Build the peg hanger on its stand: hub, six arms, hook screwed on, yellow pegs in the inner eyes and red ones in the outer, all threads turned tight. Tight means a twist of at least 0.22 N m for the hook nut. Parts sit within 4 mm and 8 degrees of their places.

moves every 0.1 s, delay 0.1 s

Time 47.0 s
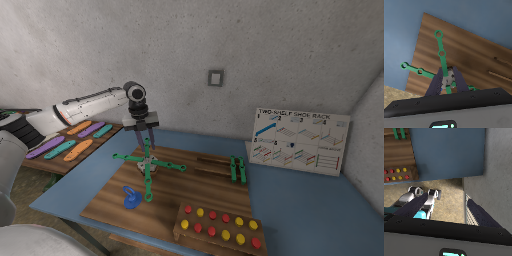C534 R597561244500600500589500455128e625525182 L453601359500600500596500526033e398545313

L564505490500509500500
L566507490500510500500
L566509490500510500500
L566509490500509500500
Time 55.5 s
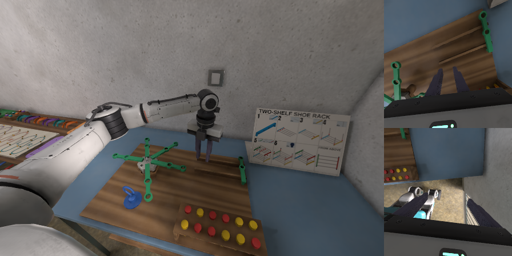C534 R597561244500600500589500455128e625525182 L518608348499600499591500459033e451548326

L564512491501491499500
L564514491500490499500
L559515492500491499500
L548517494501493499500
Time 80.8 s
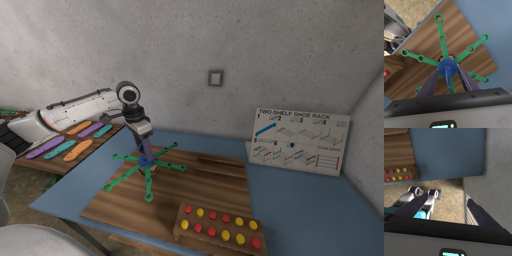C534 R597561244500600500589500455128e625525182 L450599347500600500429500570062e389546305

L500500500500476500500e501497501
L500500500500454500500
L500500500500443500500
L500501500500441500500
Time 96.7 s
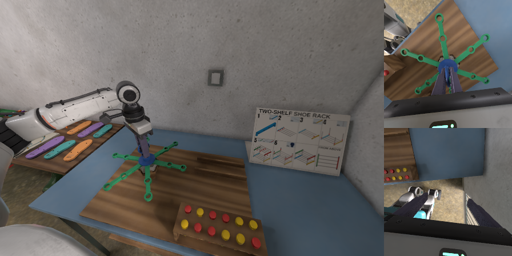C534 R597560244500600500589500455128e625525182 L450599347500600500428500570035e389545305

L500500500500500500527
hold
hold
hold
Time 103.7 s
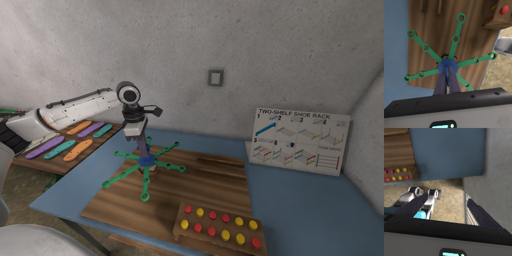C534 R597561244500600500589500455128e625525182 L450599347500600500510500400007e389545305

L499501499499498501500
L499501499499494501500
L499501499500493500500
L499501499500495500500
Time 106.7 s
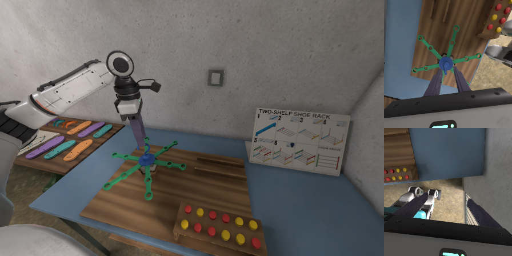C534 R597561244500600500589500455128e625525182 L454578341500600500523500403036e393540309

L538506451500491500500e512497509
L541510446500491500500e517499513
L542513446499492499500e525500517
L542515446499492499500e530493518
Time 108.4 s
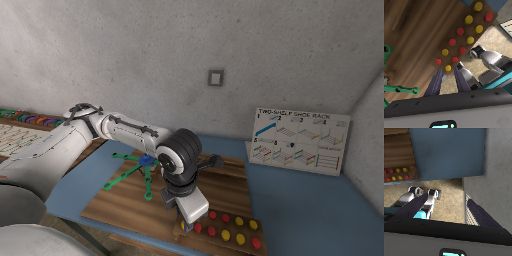C534 R597561244500600500589500455128e625525182 L493606289500600500554500416036e428545325

L499516499
L499519499
L500516500
L500509500
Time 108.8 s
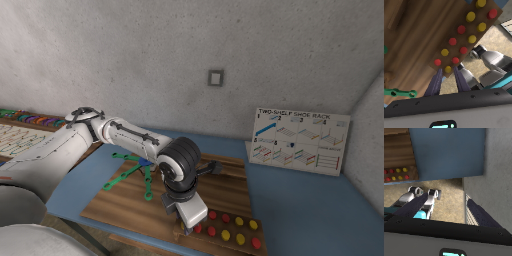C534 R597561244500600500589500455128e625526182 L493612289499600500554500416036e427549325

L500503500
hold
hold
L500500500500500500464
hold
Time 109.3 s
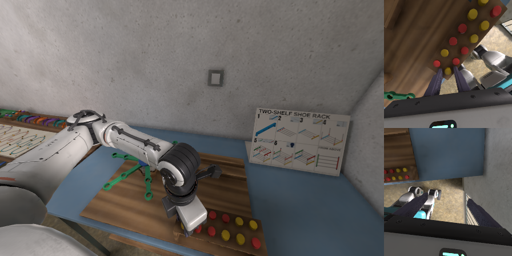C534 R597561244500600500589500455128e625526182 L493614289500600500554500416036e427550325

hold
hold
hold
hold
L500497500
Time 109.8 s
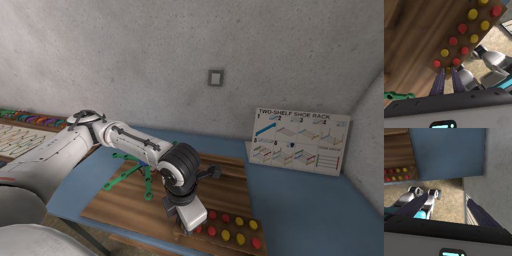C534 R597561244500600500589500455128e625526182 L493614289500600500554500416020e427550325

L500486500
L500471500
L500456500e503472502
L500447501500501500500
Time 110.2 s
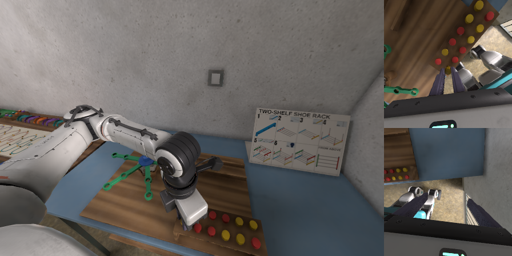C534 R597561244500600500589500455128e625526182 L493602289500600500554500416020e428543325

L499453504500503500500
L496465510499506501500
L489474528499510501500
L483480545500515500500e465490489
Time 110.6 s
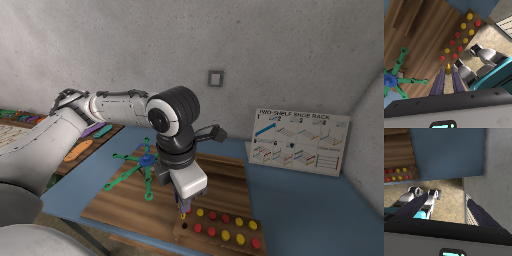C534 R597561244500600500589500455128e625526182 L490584298500600499543499410020e424535324

L478487556501518500500e462495487
L476491561501519500500e469503488
L476495563501519500500e474505489
L475497563501519500500
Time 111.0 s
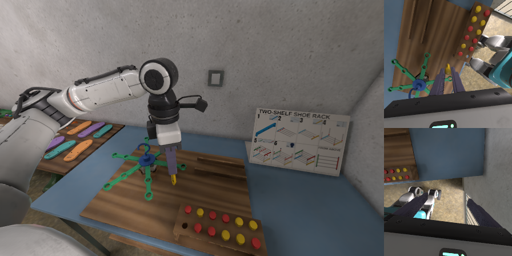C534 R597561244500600500589500455128e625525182 L481580321500600498519498402020e409534319

L474497563502520501500
L474498563502520501500
L470499560502520501500
L465499557502520500500
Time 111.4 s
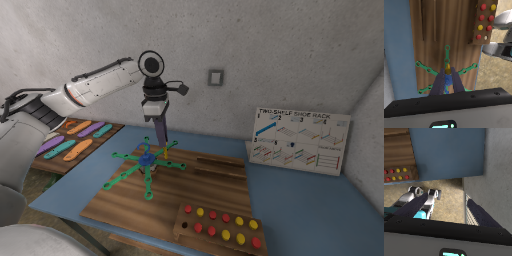C534 R597560244500600500589500455128e625525182 L469578348500600498489498401020e406536317

L458498552501519500500e493498496
L452499546501519501500e492496495
L453503536502518501500
L458509527502515501500
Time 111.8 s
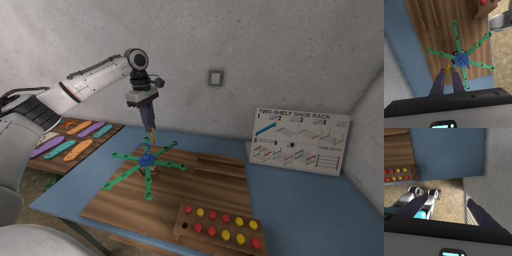C534 R597561244500600500589500455128e625525182 L450578367500600498462499408020e402535315

L473513517501510501500
L488516507501506501500
L497513502
L500507500
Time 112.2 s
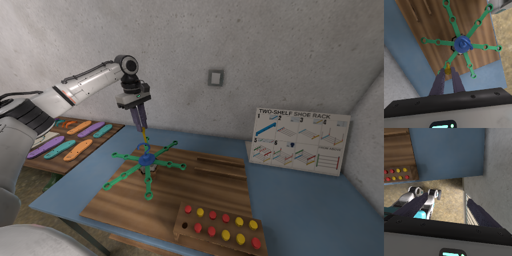C534 R597560244500600500589500455128e625525182 L442584372500600500452500412020e400537314

L500503500
hold
hold
L501500500
L501501500
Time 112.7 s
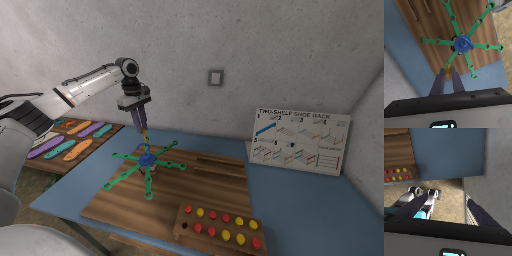C534 R597560244500600500589500455128e625525182 L442585372499600500452500412020e400538314

L500504500
L499508500
L499517500
L500526500
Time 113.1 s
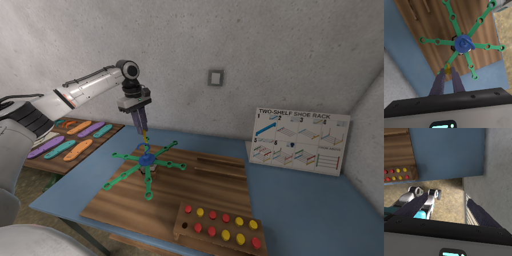C534 R597560244500600500589500455128e625525182 L442589372499600500452500412020e399539313

L500530500
L500529500
L500523500
L500515500
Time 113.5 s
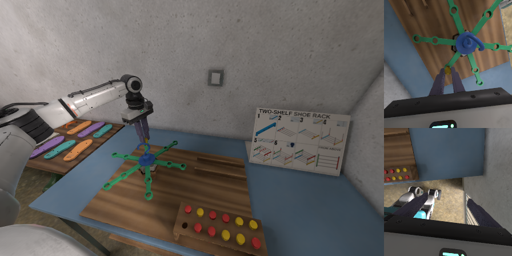C534 R597560244500600500589500455128e625525182 L442601372499600500452500412020e398543313

L500507500
hold
hold
L500500500500500500516
hold
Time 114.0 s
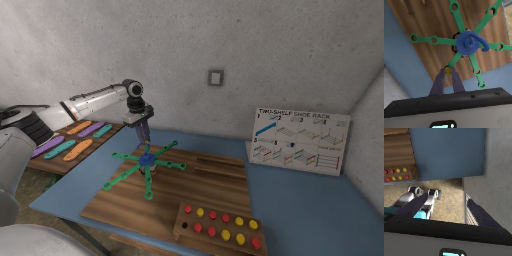C534 R597560244500600500589500455128e625525182 L442603372499600500452500412020e397543312

hold
hold
L500498500
L500489500
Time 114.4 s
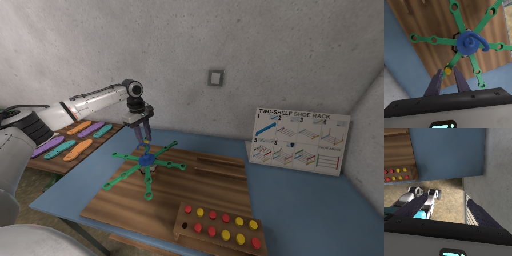C534 R597560244500600500589500455128e625525182 L442603372499600500452500412036e397543312

L503480499500498500500
L513480496500495500500e505491505
L526485493500491500500
L543494487499486500500
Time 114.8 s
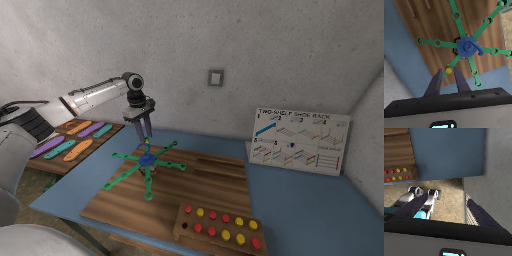C534 R597561244500600500589500455128e625526182 L448595370500600500459500409036e400541314

L555501481499482500500
L555505471500480500500
L549506460500479500500e513503507
L541507450500480499500e506502503
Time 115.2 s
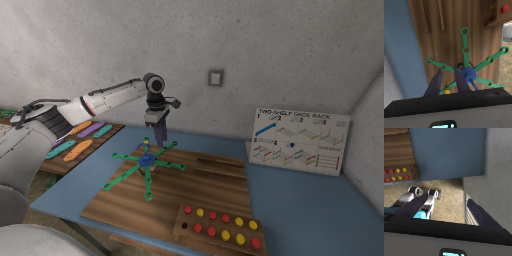C534 R597561244500600500589500455128e625526182 L471597358499600500487500401036e408542319

L534507445500480499500e504501502
L528507441499479499500
L524507439499479499500
L523509438499480500500
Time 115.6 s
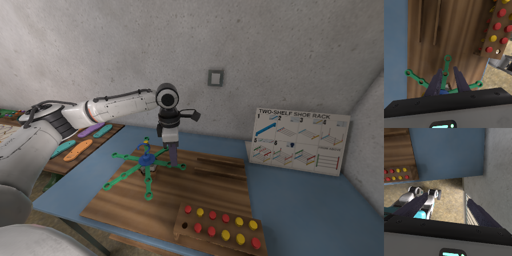C534 R597561244500600500589500455128e625525182 L484600332500600501518501402036e411543320

L523510439499480500500
L522511441499480500500
L520513445499481499500
L515515459498485499500
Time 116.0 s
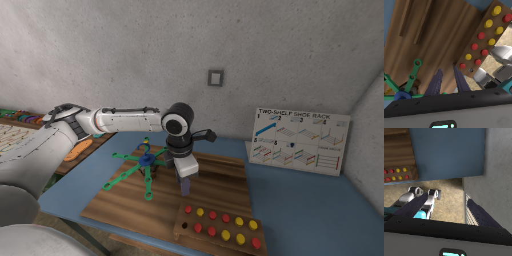C534 R597561244500600500589500455128e625525182 L493604307500600501546501411036e421546324

L509517475498490500500
L504520489499495500500e506507501
L501520496
L500512499
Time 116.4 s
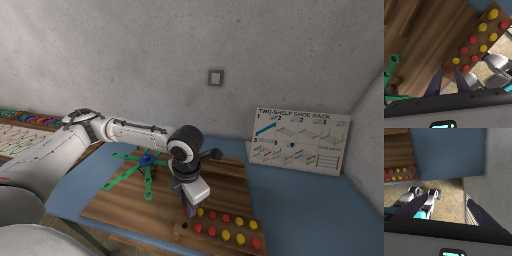C534 R597561244500600500589500455128e625525182 L496612300499600500554500416036e425549324

L500504500
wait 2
L500500501500500500464
hold
L500500500
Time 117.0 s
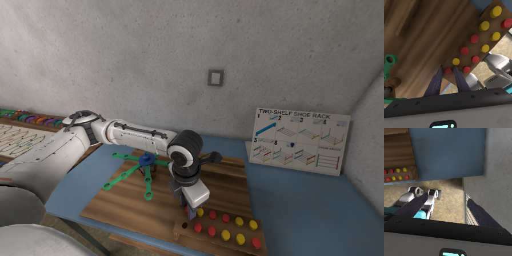C534 R597560244500600500589500455128e625525182 L496614300500600500554500416030e425550324

hold
hold
hold
L500493500
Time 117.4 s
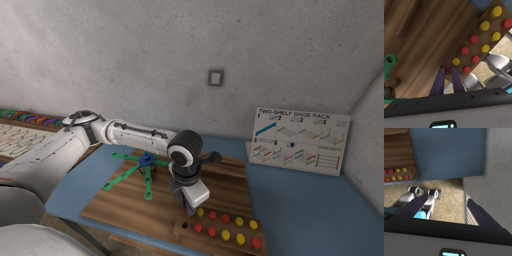C534 R597561244500600500589500455128e625525182 L496614300500600500554500416020e425550324

L500480500
L500465500
L500452500
L500452501
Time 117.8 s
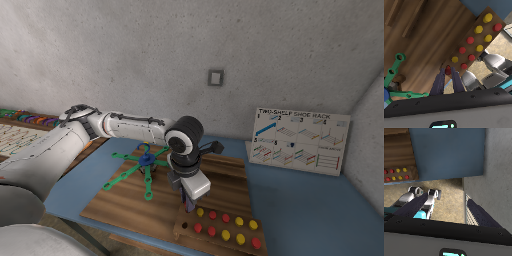C534 R597561244500600500589500455128e625525182 L496599300500600500554500416020e426543325

L499464502500501500500
L495476512500505500500e492486498
L489482528500509501500e481484495
L484486543499513501500e475487492
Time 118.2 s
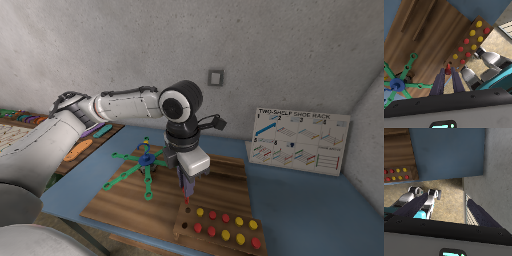C534 R597561244500600500589500455128e625526182 L493587306500600500547500412020e423536324

L481490554500516500500
L478493560501517500500
L477494562501518500500
L477495561501518500500
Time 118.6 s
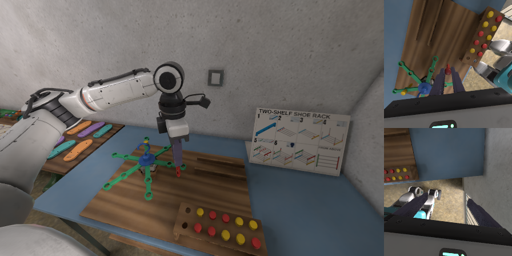C534 R597561244500600500589500455128e625525182 L484583331500600498524498403020e413536321

L475496561502518500500
L472496559502518500500
L468496557501518501500e497495498
L463496554501518501500
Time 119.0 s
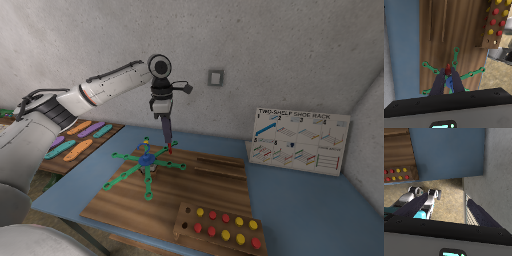C534 R597561244500600500589500455128e625525182 L472581356500600498497498400020e411535320

L458496550502518500500
L453497545502517500500
L449497541502517501500
L450500536502517501500
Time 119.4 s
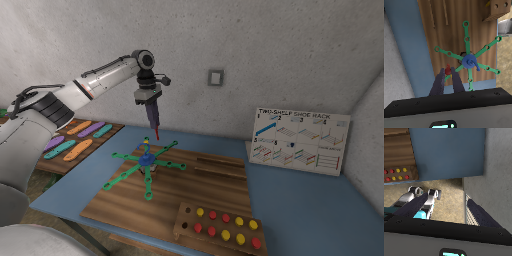C534 R597560244500600500589500455128e625525182 L452579376501600499470499404020e410534319

L456505531501515501500
L468510523501512501500
L483513512501507501500
L494513505501503501500
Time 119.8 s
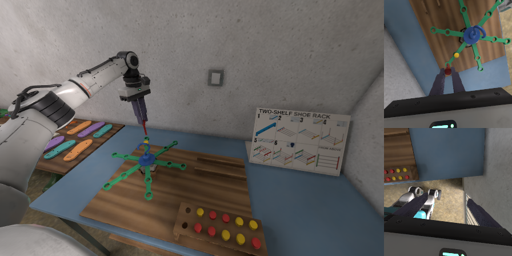C534 R597560244500600500589500455128e625525182 L438582386500600499454499411020e410535320

L499509502
L500505500
hold
hold
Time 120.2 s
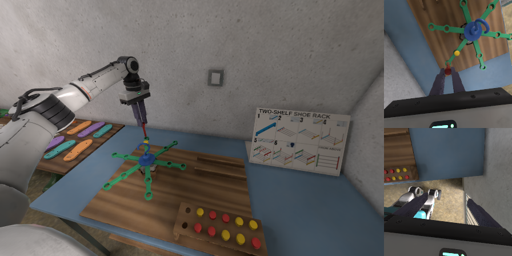C534 R597560244500600500589500455128e625525182 L437585386500600500453500411020e410536319

hold
L500504500
L501509500e498500499
L501518500
L500525500
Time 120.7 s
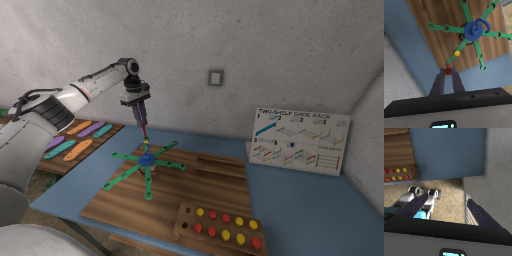C534 R597561244500600500589500455128e625525182 L438588386500600500453500411020e409537319

L500530500
L500529500
L500522499
L500514499
